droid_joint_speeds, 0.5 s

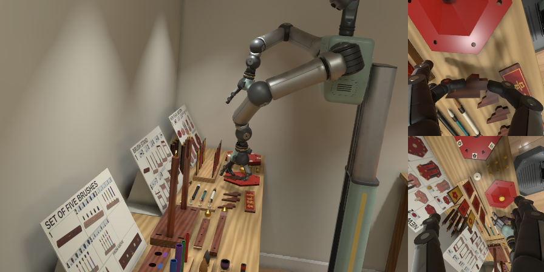R joints 116 52 -123 123 -68 -2 -3, 484 -262 361, 17 1 -99, -93 34 -16, 126, tips 0 -75 145, 23 74 147, 0 74 147, -23 74 147. L joints 65 13 -112 80 -50 -18 123, 446 8 56, 3 -13 -99, -86 51 -9, 33, tips 0 27 129, 23 -80 144, 0 -23 131, -23 -80 144. Torso joints 931. Base. Camera 360 1910 743, 13 -96 -25, -98 -16 9

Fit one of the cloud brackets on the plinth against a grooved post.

[0.00, 0.00, 0.00, 0.00, 0.00, 0.00, 0.00, 0.00, 0.000, 0.000, 0.000, 0.000, 0.000, 0.000, 0.000, 0.000, 0.000, 0.000, 0.000, 0.000, 0.21, 0.19, -0.23, 0.17, 0.46, 0.42, -1.30, 0.86, 0.000, -0.006, -0.002, 0.000, 0.002, 0.002, 0.000, 0.008, -0.004, 0.000, 0.003, 0.002, 0.002, 0.000, 0.000, 0.000]
